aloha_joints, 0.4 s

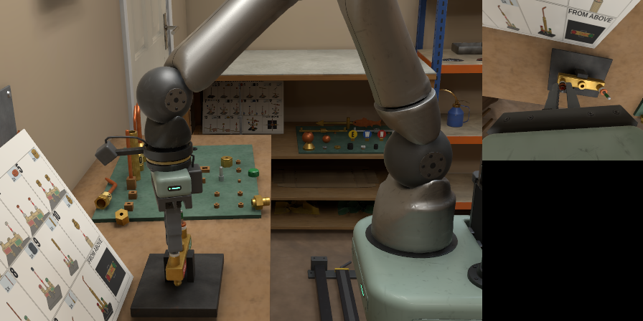R joints -16 18 16 109 -6 54 19, 442 227 113, 0 0 -100, 27 -96 0, 14. Torso joints 477. Base. Camera 291 1065 549, 5 -94 -35, -100 -5 -2
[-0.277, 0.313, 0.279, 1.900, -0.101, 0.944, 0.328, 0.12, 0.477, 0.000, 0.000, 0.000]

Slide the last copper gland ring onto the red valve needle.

[-0.279, 0.320, 0.277, 1.907, -0.104, 0.929, 0.331, 0.00, 0.477, 0.000, 0.000, 0.000]
